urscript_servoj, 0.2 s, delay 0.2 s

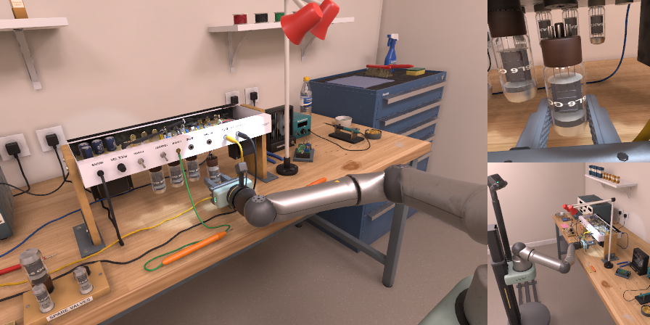R joints 38 106 83 107 162 70 -88, 730 131 878, 100 0 0, 0 -100 0, 36. Torso joints 464. Base. Camera 10 489 1291, 76 -50 -42, -57 -82 -6
servoj([0.6656, 1.8585, 1.4474, 1.8603, 2.8215, 1.2143, -1.5385])
rq_move(172)
set_torso([0.464])
set_base([0.000, 0.000, 0.0000])

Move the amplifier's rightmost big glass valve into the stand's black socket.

servoj([0.7355, 1.8419, 1.3559, 2.1513, 2.7971, 1.4468, -1.5472])
rq_move(195)
set_torso([0.465])
set_base([0.000, 0.000, -0.0001])
